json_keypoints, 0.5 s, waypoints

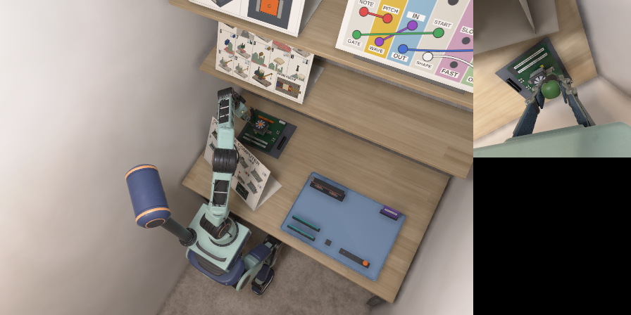R 569 187 195, 23 2 -97, 28 96 8, 32. Base. Camera -117 -563 1800, 26 37 -89, 52 -83 -19
{"arm": {"points": [542.0, 185.2, 311.5, 562.3, 162.8, 192.5, 576.5, 212.1, 196.8]}, "base": [0.0, 0.0, 0.000]}

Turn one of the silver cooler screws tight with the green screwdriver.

{"arm": {"points": [544.1, 184.3, 309.8, 564.4, 165.9, 190.8, 576.6, 208.4, 194.6]}, "base": [-0.1, 0.0, 0.000]}
